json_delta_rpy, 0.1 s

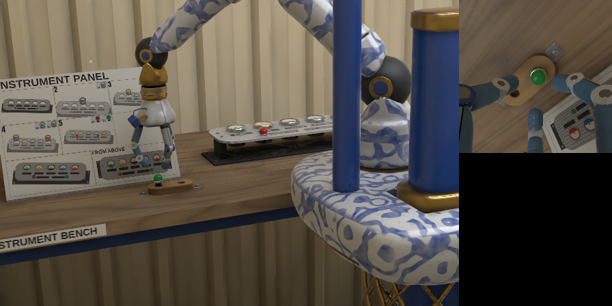R 366 415 78, 0 0 -100, 97 25 0, 42, tips 0 -29 146, 25 14 147, -25 15 146. Base. Camera -1226 776 554, 91 -31 -28, -33 -94 -4

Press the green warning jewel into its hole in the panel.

{"arm": {"position": {"x": 0.4, "y": 0.5, "z": -3.2}}}
